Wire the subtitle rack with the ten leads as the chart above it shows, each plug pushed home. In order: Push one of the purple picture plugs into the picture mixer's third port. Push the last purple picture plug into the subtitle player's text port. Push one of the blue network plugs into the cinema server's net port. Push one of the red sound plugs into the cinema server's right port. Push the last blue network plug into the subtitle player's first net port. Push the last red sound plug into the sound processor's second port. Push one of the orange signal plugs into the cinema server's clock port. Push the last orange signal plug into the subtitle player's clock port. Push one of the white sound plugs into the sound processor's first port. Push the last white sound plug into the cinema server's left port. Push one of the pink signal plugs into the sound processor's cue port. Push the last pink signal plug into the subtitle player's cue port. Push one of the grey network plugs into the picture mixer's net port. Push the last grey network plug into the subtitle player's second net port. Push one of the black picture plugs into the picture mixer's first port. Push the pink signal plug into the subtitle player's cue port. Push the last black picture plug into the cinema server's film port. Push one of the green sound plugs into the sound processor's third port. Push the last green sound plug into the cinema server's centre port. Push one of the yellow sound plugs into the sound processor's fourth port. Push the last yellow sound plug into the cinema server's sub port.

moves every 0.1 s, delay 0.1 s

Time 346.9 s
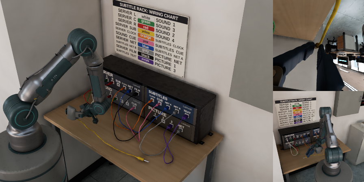C531 R403763617427557538445484418013e433631583

R455484530498500496500
R458482532498501496500
R465476535499501497500
R475470537499503497500
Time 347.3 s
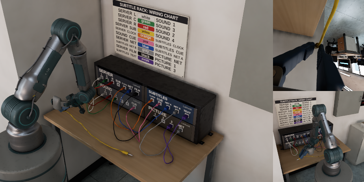C531 R385757629431563536444484419013e414622589

R493465535499508498500
R508464530499514499500
R518467522500518499500
R522473516500519499500
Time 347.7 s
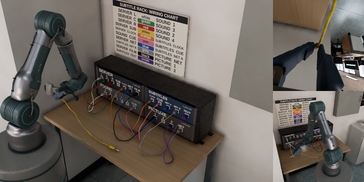C531 R383746641437566540436484425013e404614585

R524478512500520500500
R525481511500520500500
R527483509500520499500
R530485508500520499500
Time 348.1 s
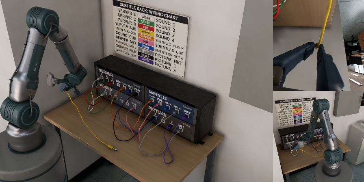C531 R392736647451567555418484446013e400608576

R534488507500520500500
R536491507501519500500
R536495505503519500500
R535498504504519500500
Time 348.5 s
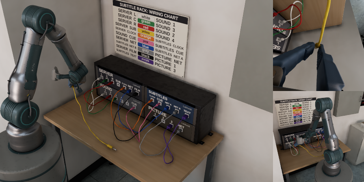C531 R408732651470567568405485473013e399605570

R533502503505520500500
R532506503505519500500
R532509502506519500500
R533511503506519500500
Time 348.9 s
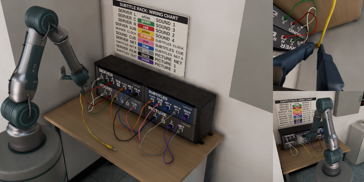C531 R421733653489562578401485498013e403607572

R533514503506519499500
R533518504506519499500
R534525507504519498500
R535532511503519498500
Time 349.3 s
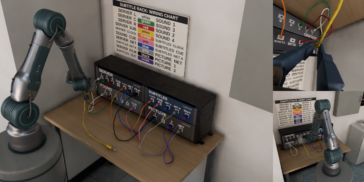C531 R435740655510556583404484523013e410615581

R532538516501518499500
R530541519500517499500
R527543521500515499500
R527543520500513499500
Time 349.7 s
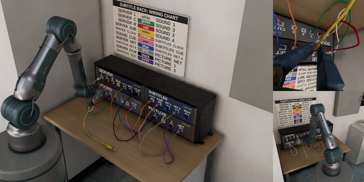C531 R449756661530555578412485545013e417630596

R529543517500512500500
R532540514500511500500
R528532509500508500500
R521522506500505499500
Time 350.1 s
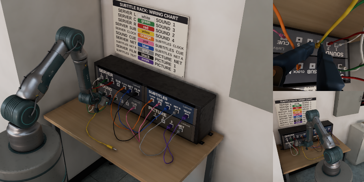C531 R461773668543555572420485559013e423646606

R511511502
R503504501500501500500
hold
hold
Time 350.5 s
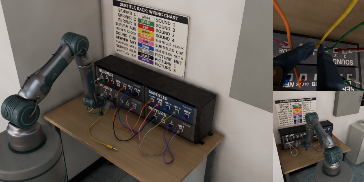C531 R466778669545555570422485561013e424649608

hold
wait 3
R500498500
R502498501
R503498502
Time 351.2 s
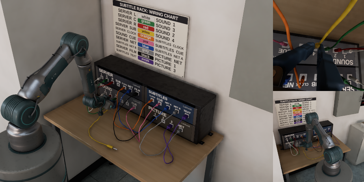C531 R466778669545555570422485561013e424649608

R503499503
R503499504
R503498504
R503498504
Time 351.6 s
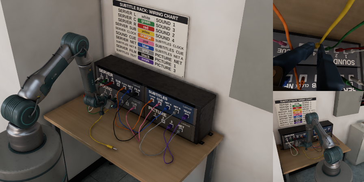C531 R467778671545555570422485561013e425649608

R503498504
R503498504
R502498503
hold
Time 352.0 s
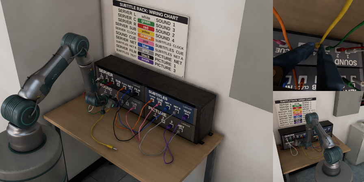C531 R469778673545555570422485561013e425650608

hold
hold
R501499501
R503499503
R504498505
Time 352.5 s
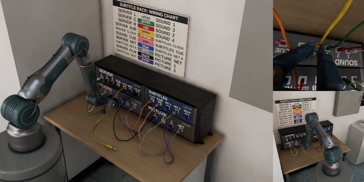C531 R469778673545555570422485561013e425650608

R505498506
R504498506
R504498506
R505497507
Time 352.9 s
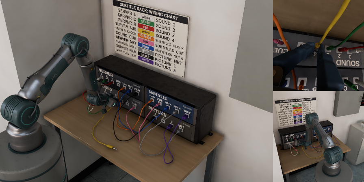C531 R471778674545555570422485561013e425650608

R506497508
R507497509502500499490
R508497510
R508497509
